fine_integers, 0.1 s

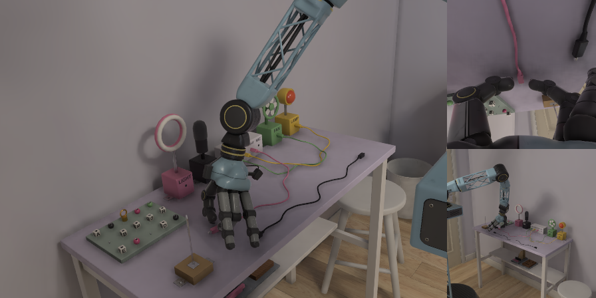R 699 15 19, 7 36 -93, -94 33 6, 26, tips 0 -26 158, 30 125 157, 0 23 160, -30 118 163. Camera 46 647 625, 63 -66 -40, -75 -66 -9
69893,1547,1854,-16395,23305,3741,2589,0,-2570,15810,3034,12452,15671,0,2349,15975,-3034,11785,16291

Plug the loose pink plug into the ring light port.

69900,1547,658,-16380,23313,3713,2153,0,-2220,15810,3034,12391,15751,0,2049,16075,-3034,12509,15672
